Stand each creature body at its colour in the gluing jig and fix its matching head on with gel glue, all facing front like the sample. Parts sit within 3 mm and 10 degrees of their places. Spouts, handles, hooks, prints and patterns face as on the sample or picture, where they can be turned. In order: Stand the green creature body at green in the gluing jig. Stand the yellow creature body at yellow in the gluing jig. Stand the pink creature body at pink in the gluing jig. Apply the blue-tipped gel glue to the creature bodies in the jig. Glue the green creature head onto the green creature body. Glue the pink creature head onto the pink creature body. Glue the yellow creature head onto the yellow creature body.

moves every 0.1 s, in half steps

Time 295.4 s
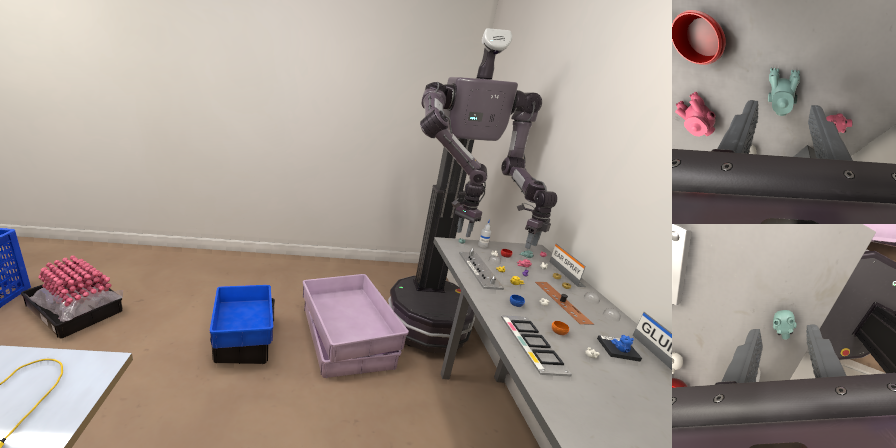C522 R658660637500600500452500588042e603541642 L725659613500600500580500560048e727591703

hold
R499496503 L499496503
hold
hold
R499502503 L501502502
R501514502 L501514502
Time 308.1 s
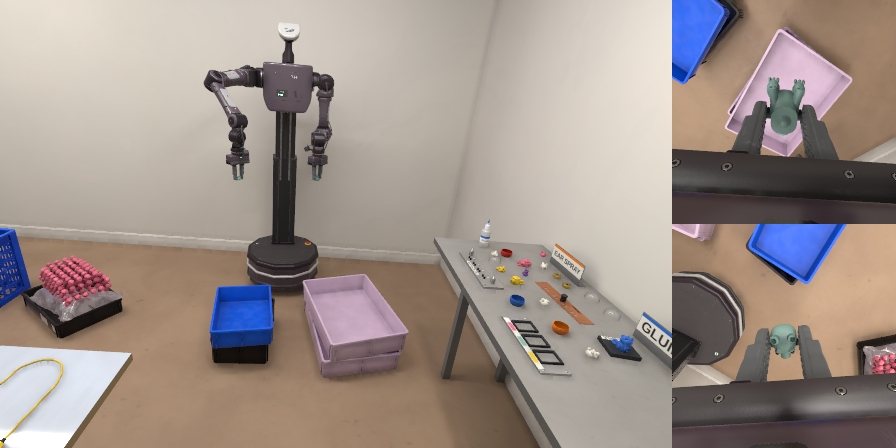C522 R381639714501600500432500427026e343523760 L481641753500600500570500571032e485591844

B500460504
B500464503
B500468502
B500471502
B500475502
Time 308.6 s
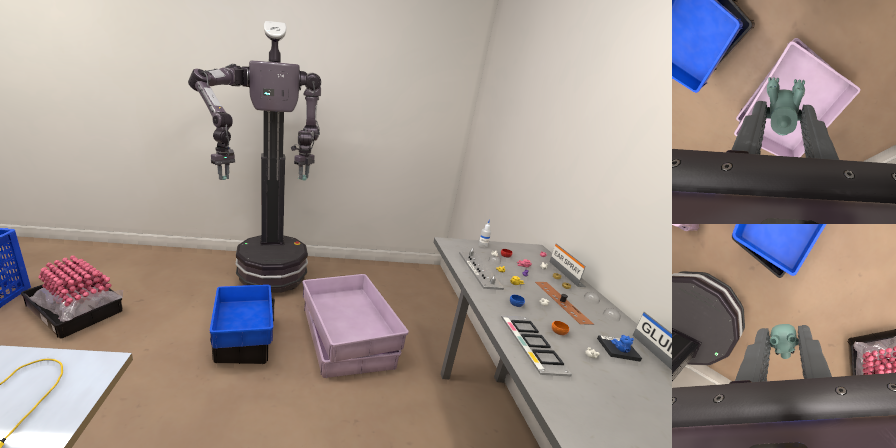C522 R362639711500600500433500426026e325523756 L462641751500600500569500572032e465591842

B500480501
B500485501
B500489501
B500494501
hold
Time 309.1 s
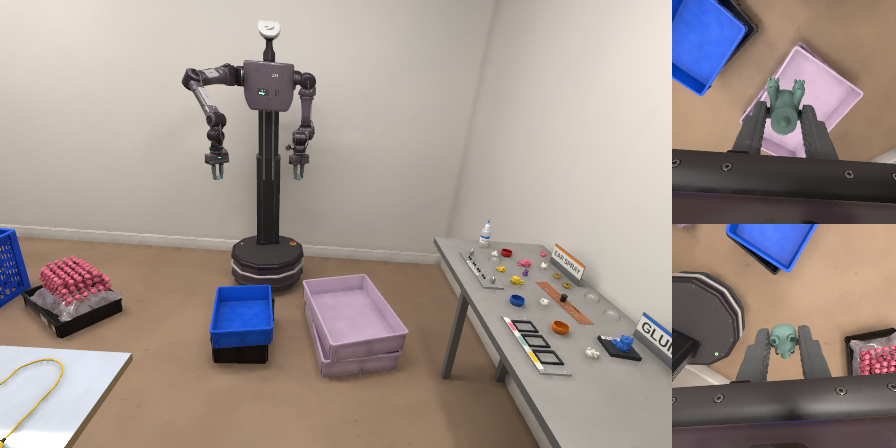C522 R356639709501600500433500426026e317523754 L456641750500600500569500573032e458591841

hold
hold
hold
hold
hold
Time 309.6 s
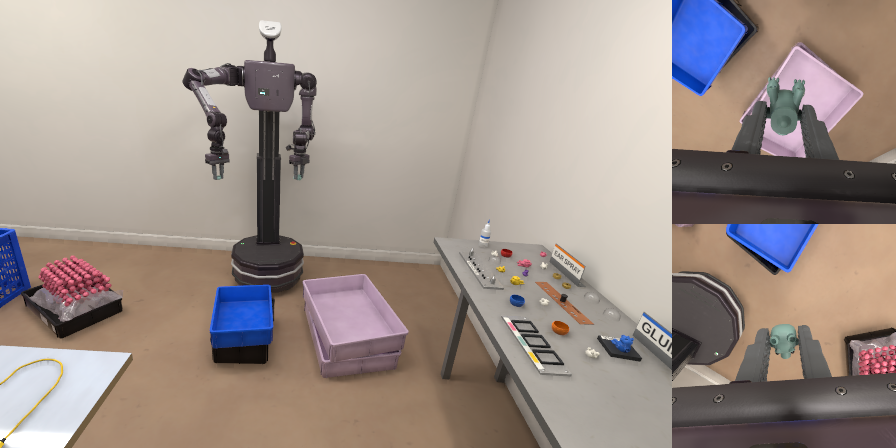C522 R357639709500600500433500426026e317523754 L456641750500600500569500573032e458591841

hold
hold
hold
B500498501
B501494502
B502488505
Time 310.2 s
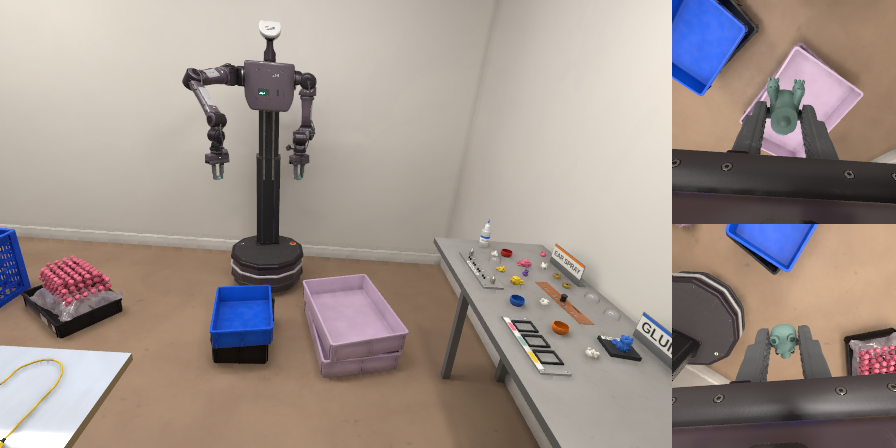C522 R356638709500600500433500426026e317523754 L456641750500600500569500573032e457591841

B504482507
B505477509
B505472511
B506467513
B507463515
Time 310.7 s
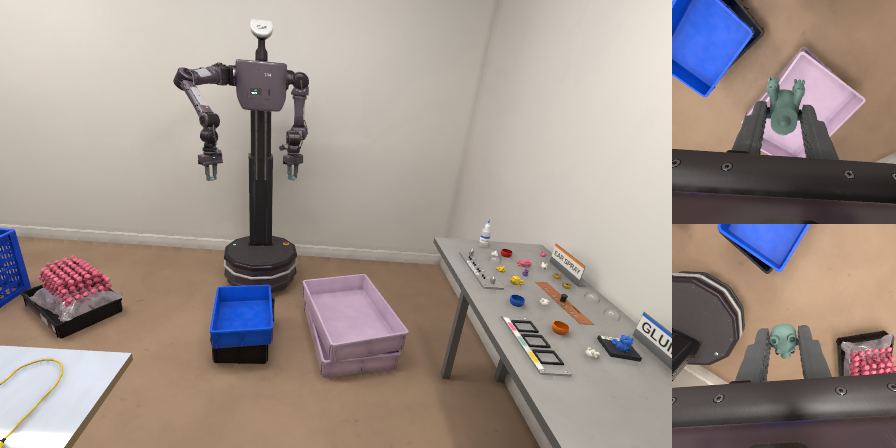C522 R349639702500600500436500423026e307523746 L446641747500600500566500575032e444591838

B508458516
B509454518
B510451520
B511448521
B511445522
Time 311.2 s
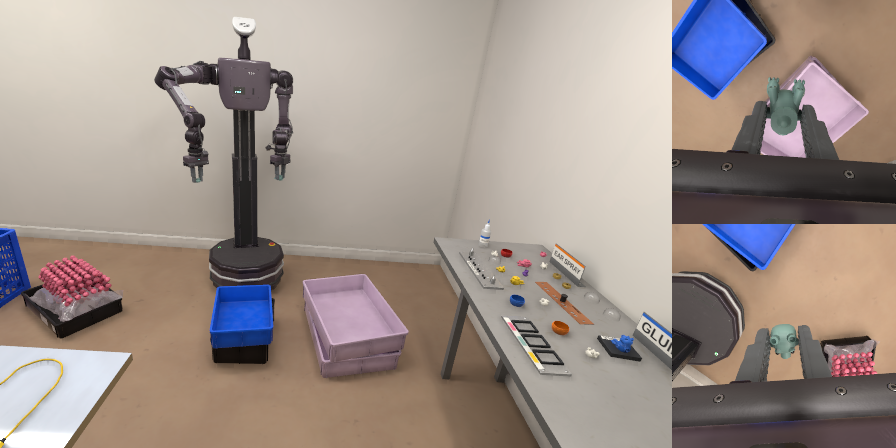C522 R336639691500600500441500419026e291523729 L431641742500600500561500579032e420591831

B511443523
B512441523
B512439524
B512439525
B513439525
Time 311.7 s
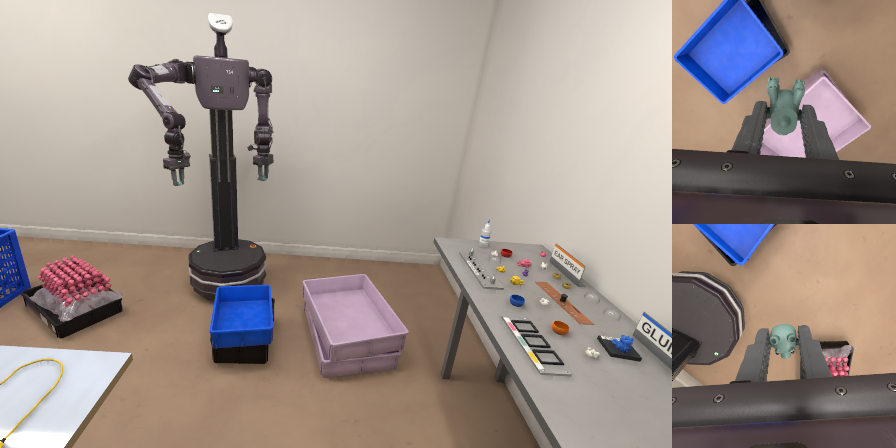C522 R320639673500600500449500414026e271523707 L410641732500600500553500585032e391591820

B513439524
B512439524
B512440524
B512442523
B511445522
